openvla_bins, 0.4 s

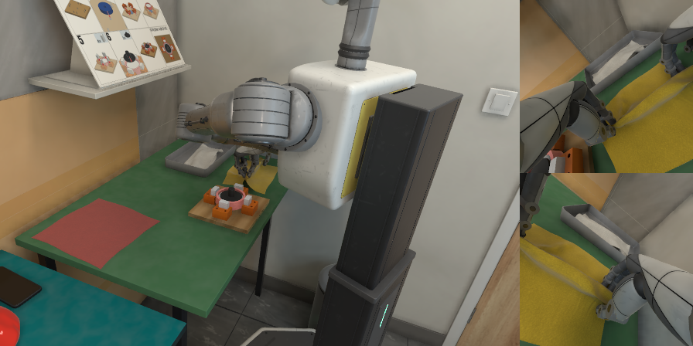R -4 -49 1572, -11 88 45, -93 -25 25, 31, tips 15 26 134, 26 72 136, 7 74 135, -11 43 71. L -57 0 1400, -11 88 46, 93 25 -26, 0, tips 16 -35 134, 25 -50 134, 6 -50 135, -11 -47 60. Base. Camera 696, 10 -88 -46

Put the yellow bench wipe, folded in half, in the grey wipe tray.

128 128 128 128 128 128 43 129 132 128 128 122 128 128 123 128 128 128 128 128 128 128 128 128 128 0 128 128 128 128 128 128 128 128 128 128 128 128 128 128 128
